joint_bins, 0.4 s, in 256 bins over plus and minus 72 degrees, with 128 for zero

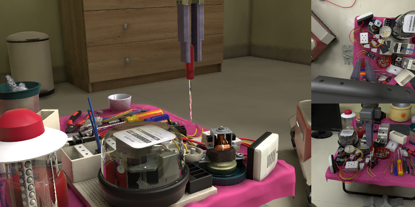R joints -34 85 58 0 38 -96, 579 376 184, -1 0 -100, 77 64 -1, 15. Camera 461 1158 307, 24 -93 -27, -97 -24 -3

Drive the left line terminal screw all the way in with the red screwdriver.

128 134 114 128 136 126 12
